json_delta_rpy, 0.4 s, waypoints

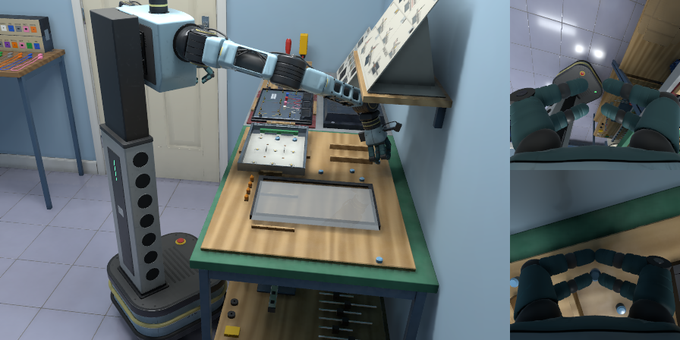R 544 -618 49, 21 -36 -91, -86 -50 0, 0, tips 19 -7 107, 19 7 108, -19 12 109, -19 -11 109. L 373 289 113, 0 0 -100, 86 -51 0, 15, tips 19 16 109, 19 -15 109, -19 -15 109, -19 16 109. Base. Camera -683 -1479 777, 54 70 -47, 79 -61 2

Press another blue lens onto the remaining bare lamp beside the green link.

{"right": {"position": {"x": -41.2, "y": 94.4, "z": 20.0}, "rotation": {"roll": 0.1, "pitch": 0.4, "yaw": 0.3}, "thumb": {"thumb_x": 0.0, "thumb_y": 1.1, "thumb_z": 0.3}, "index": {"index_x": 0.0, "index_y": -2.1, "index_z": -1.0}, "middle": {"middle_x": 0.0, "middle_y": -3.7, "middle_z": -2.1}, "ring": {"ring_x": 0.0, "ring_y": 2.6, "ring_z": -1.5}}, "left": {"position": {"x": 0.0, "y": 0.5, "z": -0.2}, "rotation": {"roll": 0.0, "pitch": -0.2, "yaw": 0.7}, "thumb": {"thumb_x": 0.0, "thumb_y": 0.1, "thumb_z": 0.1}, "index": {"index_x": 0.0, "index_y": -0.2, "index_z": 0.2}, "middle": {"middle_x": 0.0, "middle_y": -0.2, "middle_z": 0.2}, "ring": {"ring_x": 0.0, "ring_y": 0.2, "ring_z": 0.1}}, "base": {"forward": -0.2, "left": -0.1, "turn_left": 0.0}}
